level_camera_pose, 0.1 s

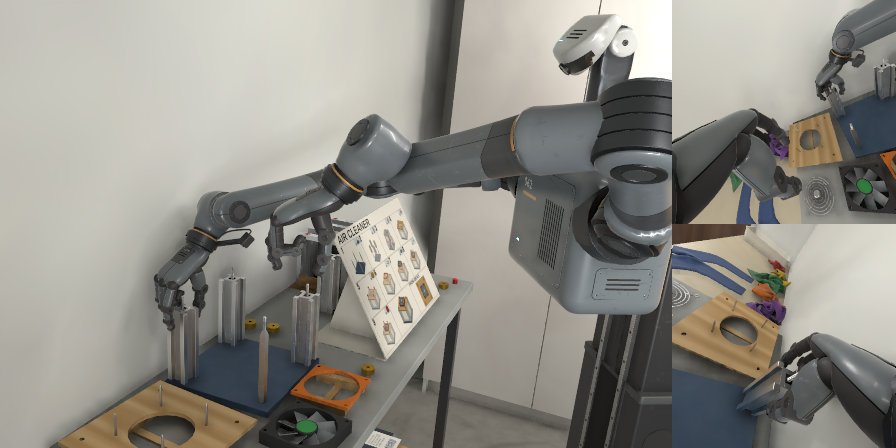R -266 547 1127, 0 100 0, -64 0 -76, 32, tips 17 13 124, 27 79 125, 6 44 75, -13 40 67. L -39 344 906, 0 100 1, 100 0 -9, 31, tips 17 -13 124, 26 -79 125, 6 -43 74, -13 -40 67. Base. Camera 697, 2 29 96, 100 -6 0
R433637532500600500436500424032t500500500i500500500m500500500r500500500 L490586476500600501600500491031t500500500i500500500m500500500r500500500 B500500500

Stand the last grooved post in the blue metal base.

R433634532500600500436500424032t500499500
